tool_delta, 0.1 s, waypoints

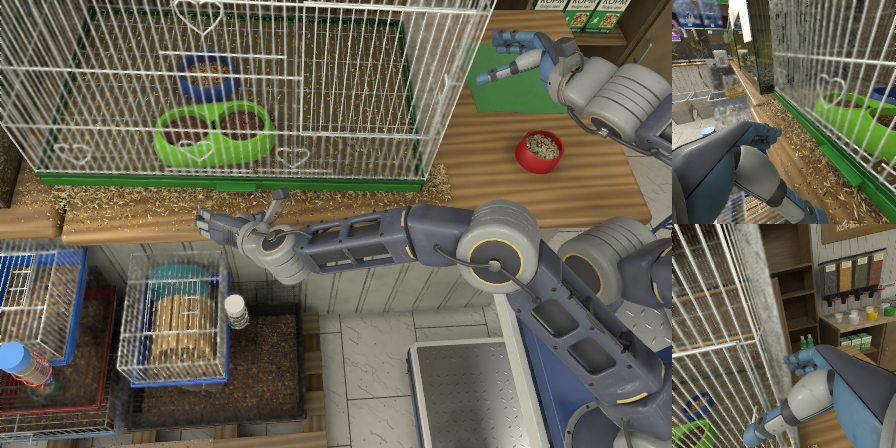R 272 531 600, -81 49 33, 38 1 92, 81, tips 13 -10 103, 18 89 104, 3 90 105, -11 90 102. L -132 857 506, -2 69 72, 100 0 2, 81, tips 13 16 100, 17 -95 101, 3 -95 102, -11 -95 100. Camera 933, 7 87 50, 100 -8 0

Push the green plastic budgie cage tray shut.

R500500500500500500500 L495499473501500499500t499500500i500500500m500500500r500500500
